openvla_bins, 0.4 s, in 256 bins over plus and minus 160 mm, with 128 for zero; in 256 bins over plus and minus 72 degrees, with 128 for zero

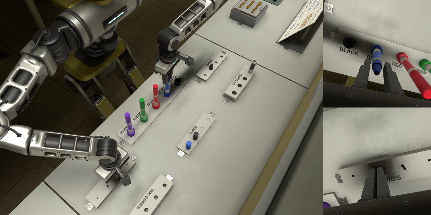R -159 236 885, 0 54 84, -61 67 -43, 3. L 24 -118 1019, 0 55 84, -55 70 -46, 26. Base. Camera 906, 0 -54 -84

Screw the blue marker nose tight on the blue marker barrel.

128 128 128 128 128 128 0 128 128 127 128 85 61 60 128 128 128
